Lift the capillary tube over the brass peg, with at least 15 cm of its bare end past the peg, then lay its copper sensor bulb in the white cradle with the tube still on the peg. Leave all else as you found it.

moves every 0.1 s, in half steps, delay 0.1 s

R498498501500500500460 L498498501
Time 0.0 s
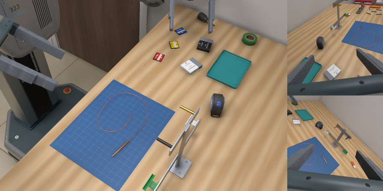C552 R457624365583555492510472405128e362638316 L549667455497554416400495501128e519695556

R507510502498498504460
R521526501499494511460
R541552500495488522460
R561578499494482531460
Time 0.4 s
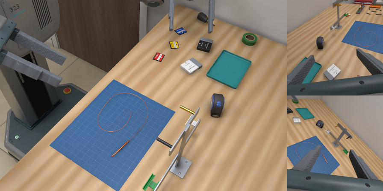C552 R459626365581558493512472405072e364638316 L549667455497554416400495501128e519695556

R572598500492478540463
R581610501490474544500
R581616501490472547500
R578620501489472550500
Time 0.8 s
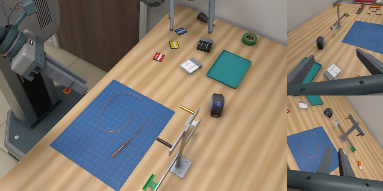C552 R473644365564577500533473410020e381643317 L549667454497554416400495501128e519695556

R572624500489472550500
R569626503489472553500e602506527 Le500502497
R565626501489472553500e598494531
R561626502488470554500e600478537
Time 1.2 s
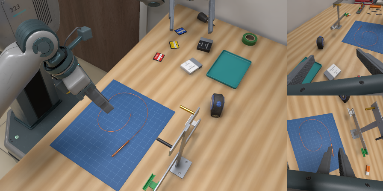C552 R484662365542591504552480417020e394645320 L549667455497554416400495501128e519695556

R554624500488470551500e598476541
R546618499488472549500e596470545
R534600498490476542500e584482542
R526578497491482533500e574486540
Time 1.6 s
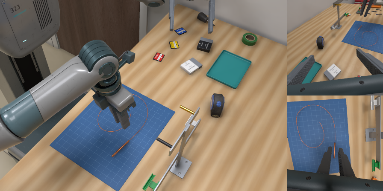C552 R493683366513599503569493428020e410642327 L549667455497554416400495501128e519696556

R514550499495488522500e548494527
R507526499e530496517
Re511496507
hold
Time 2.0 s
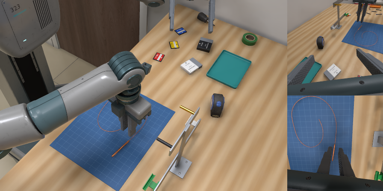C552 R496691365500600500574500433020e419640332 L549667455497554416400495501128e519695556

hold
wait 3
R494498499
hold
hold
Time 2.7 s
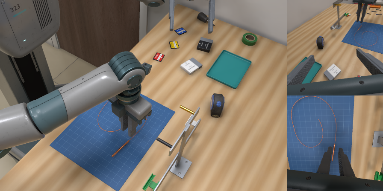C552 R496691365500600500574500433020e419639332 L549667455497554416400495501128e519695556

hold
R497500500
R497516500
R497536500
R494558499
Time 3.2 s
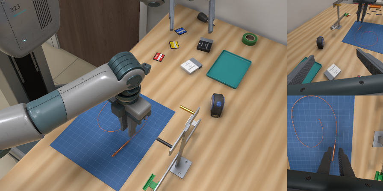C552 R496692365500600500574500433020e419639332 L549667455497554416400495501128e519695556

R496570498500502500500
R496566498
R497556500
R497544500
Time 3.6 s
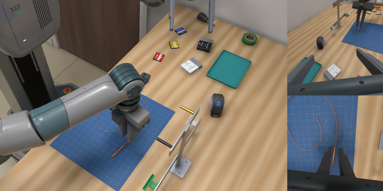C552 R495702365500600500574500433020e418645331 L549667455497554416400495501128e519695556

R496536501
R497524500
hold
R498504501
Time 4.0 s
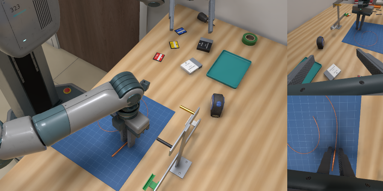C552 R495708365500600500574500433019e418649331 L549667455497554416400495501128e519695556

hold
hold
R498504501500500500481
hold
hold
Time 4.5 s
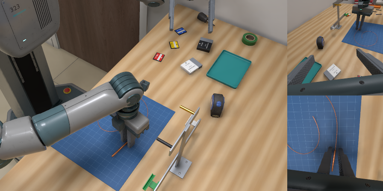C552 R495708365500600500574500433006e418649331 L549667455497554416400495501128e519695556

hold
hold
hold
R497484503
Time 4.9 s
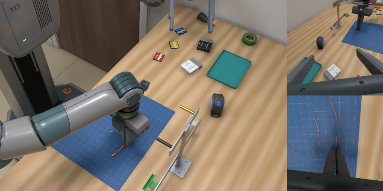C552 R495708365500600500574500433004e418649331 L549667455497554416400495501128e519695556

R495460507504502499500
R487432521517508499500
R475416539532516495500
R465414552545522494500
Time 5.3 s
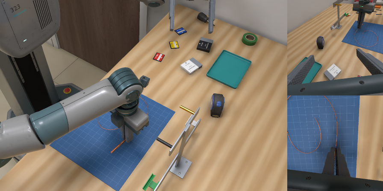C552 R495702367501600504572503431005e417647330 L549667455497554416400495501128e519695556

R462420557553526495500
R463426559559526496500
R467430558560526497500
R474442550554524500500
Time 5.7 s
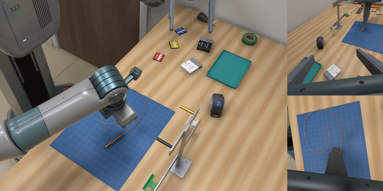C552 R489690376506595532563521425000e409647326 L549667455497554416400495501128e519695556

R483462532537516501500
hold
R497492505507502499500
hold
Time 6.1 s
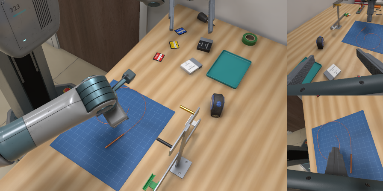C552 R486684381509587549556536425000e403651323 L549667455497554416400495501128e519695556

hold
R499506496493498501520
R501516492486496501500
R504530486477492503500
R507540484470490504500
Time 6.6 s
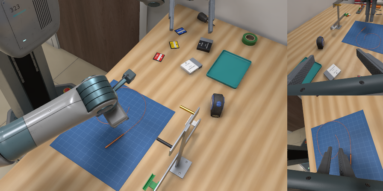C552 R487685381509588547556534425020e404651324 L549667455497554416400495501128e519695556

R508548478464488504500
R510554474458488503500
R510556471457488504500
R510554474457486504500
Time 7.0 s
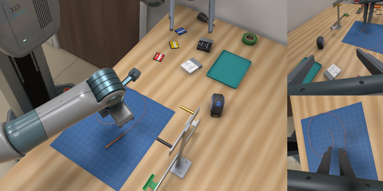C552 R488693377504596528561519423020e410648327 L549667455497554416400495501128e519695556

R510550474460488505500
R508546478464490504500
R504542483473492502500
R503538487480494501500
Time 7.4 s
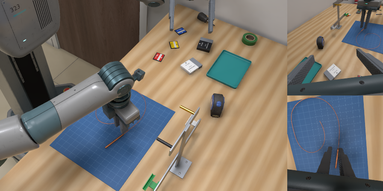C552 R490702373501600507566504425020e416647330 L549667455497554416400495501128e519695556

R499536493
R497534497
R497524500
hold
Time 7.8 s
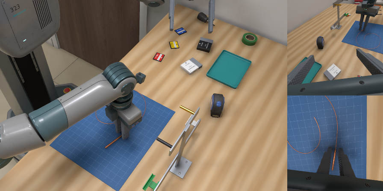C552 R491708372500600500567500426020e417650330 L549667455497554416400495501128e519695556

hold
hold
hold
R499504498500500500480
hold
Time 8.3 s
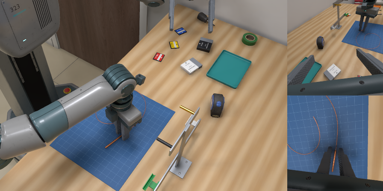C552 R491708372500600500567500426020e417650330 L549667455497554416400495501128e519695556

hold
hold
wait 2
Re500486500 Le500502497
Re500460500 Le500502497
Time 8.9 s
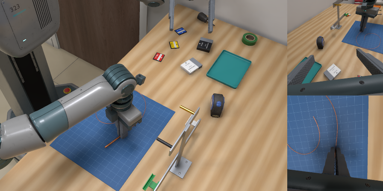C552 R491708372500600500567500426004e417650330 L549667455497554416400495501128e519695556

Re497432500
Re501418504
Re501416507
Re500418510
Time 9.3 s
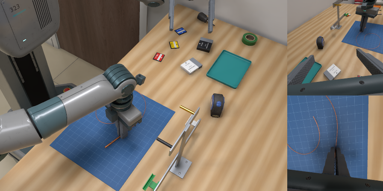C552 R491708372500600500567500426004e417641330 L549667455497553416400495501128e519695556

Re506418516
Re507414521
Re508414525
Re511416530
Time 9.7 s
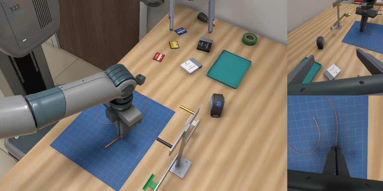C552 R491708372500600500567500426004e417623333 L549667455497554416400495501128e519695556

Re512418534
R499502498e516422539
Re517422543
R499500498e517426546
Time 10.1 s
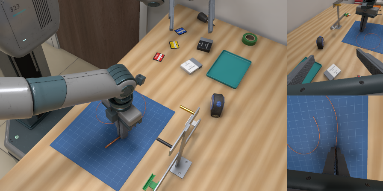C552 R491708372500600500568500426004e419610339 L549667455497554416400495501128e519695556

R497482500502502499500e504448527
R495460504504502499500e488476505
R485432520517508496500e461494478
R475414536532514495500
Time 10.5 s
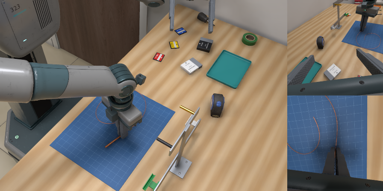C552 R491707372500600501567501426004e419604342 L549667455497554416400495501128e519695556

R467412551547522495500
R463416556556526496500
R464426558561526496500
R469430557564526496500
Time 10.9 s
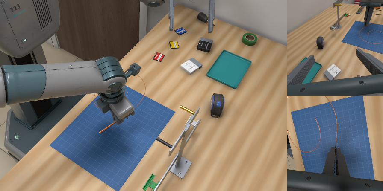C552 R486692380505597525558518421004e404606333 L549667455497553416400495501128e519695556

R473434553564526496500
R478438549564526499500
R481442544564524499500e441566460
R485446541565524501500e445568465
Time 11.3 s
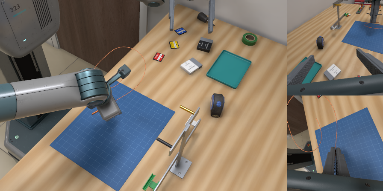C552 R482682389512582555547545424004e392615325 L549667455497554416400495501128e519695556

R489450537564524499500
R494454534562524500500
R499460530562526500500
R503462526561528499500
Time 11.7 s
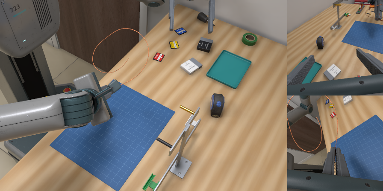C552 R480675394519562576538567436005e386623321 L549667455497554416400495501128e519695556

R506468523560534497500
R510470518556540496500
R514474514549546496500
R516476510543552499500
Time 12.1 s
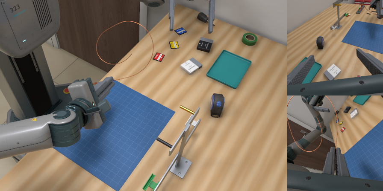C552 R482669398537531588528586458005e374639317 L549667455497554416400495501128e519695556

R519480508536556499500
R522486505530560501500
R525488502527562504500
R528492500525562505500
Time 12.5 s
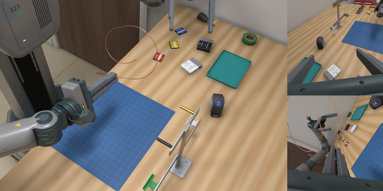C552 R485666400562515577516594469005e365646316 L549667455497554416400495501128e519695556

R532496497525562505500
R535500495522564505500e518556503
R539504494522564505500e542566504
R541506493522564505500
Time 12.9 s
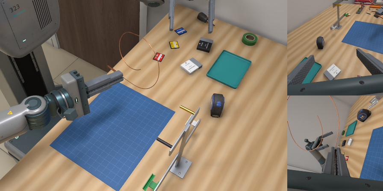C552 R490665400582509556505597477005e364651316 L549667455497554416400495501128e519695556

R546510490523564502500
R548510489524564501500
R554512487524564498500
R557514487526564497500
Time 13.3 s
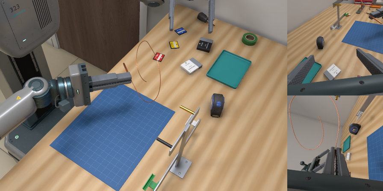C552 R498667398597506525496599489005e377662318 L549667455497554416400495501128e519695556

R564518486526564494500
R567520487525564492500e669594589
R573522484526564491500e663592604
R575524485525564490500e656582615
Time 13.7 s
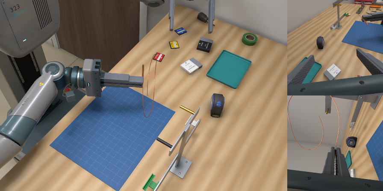C552 R508670396600503492497600505005e401678327 L549667455497554416400495501128e519695556

R575528485522562489500
R574528486520558489500
R562522488517548489500
R548516492514536491500
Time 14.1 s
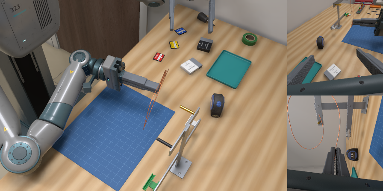C552 R520675393592502460506598518005e424690345 L549667455497554416400495501128e519695556

R529508494508522494500
R498498494500500500500
hold
hold
